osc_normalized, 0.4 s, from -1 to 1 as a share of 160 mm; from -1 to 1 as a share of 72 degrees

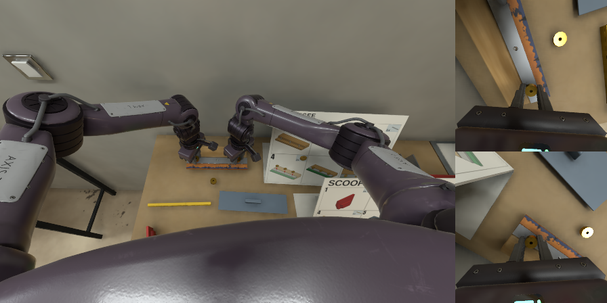R 480 -103 881, 0 0 -100, -55 84 0, 25. L 506 64 882, 0 0 -100, -84 55 0, 23. Base. Head -8 60. Camera 123 -10 1584, 49 -7 -87, -14 -99 0

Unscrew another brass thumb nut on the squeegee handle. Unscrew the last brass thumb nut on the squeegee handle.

[0.001, 0.001, 0.002, -0.001, -0.003, 0.069, 0.77, 0.003, 0.004, -0.005, 0.001, 0.000, 0.072, 0.76, 0.000, 0.000, 0.000, 0.000, 0.000]
